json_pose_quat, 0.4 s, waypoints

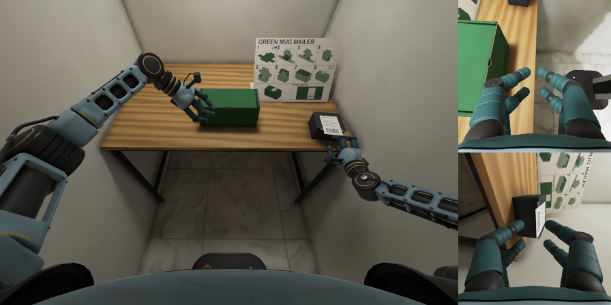R 539 -426 869, 95 -10 -29, 28 -6 96, 31, tips 19 -23 131, 19 23 131, -19 23 131, -19 -23 131. L 586 73 980, 2 -67 -74, -100 -2 0, 9, tips 19 11 131, 19 -14 131, -19 -16 131, -19 16 131. Base. Head 0 54. Camera 126 -2 1385, 58 0 -81, 0 -100 0
{"right": {"position": [0.539, -0.426, 0.869], "rotation": [0.436, 0.604, 0.527, 0.409], "gripper": 0.031, "thumb": [0.019, -0.023, 0.131], "index": [0.019, 0.023, 0.131], "middle": [-0.019, 0.023, 0.131], "ring": [-0.019, -0.023, 0.131]}, "left": {"position": [0.586, 0.073, 0.980], "rotation": [0.251, 0.667, -0.652, 0.258], "gripper": 0.009, "thumb": [0.019, 0.011, 0.131], "index": [0.019, -0.014, 0.131], "middle": [-0.019, -0.016, 0.131], "ring": [-0.019, 0.016, 0.131]}, "base": [0.000, 0.000, 0.000], "head": [-0.001, 0.948]}

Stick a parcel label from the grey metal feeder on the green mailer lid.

{"right": {"position": [0.554, -0.435, 0.856], "rotation": [0.454, 0.594, 0.528, 0.405], "gripper": 0.030, "thumb": [0.019, -0.024, 0.130], "middle": [-0.019, 0.024, 0.131]}, "left": {"position": [0.586, 0.073, 0.981], "rotation": [0.252, 0.667, -0.652, 0.258], "gripper": 0.000, "thumb": [0.019, 0.004, 0.131], "index": [0.019, -0.004, 0.131], "middle": [-0.019, -0.008, 0.131], "ring": [-0.019, 0.008, 0.131]}, "head": [0.002, 0.947]}
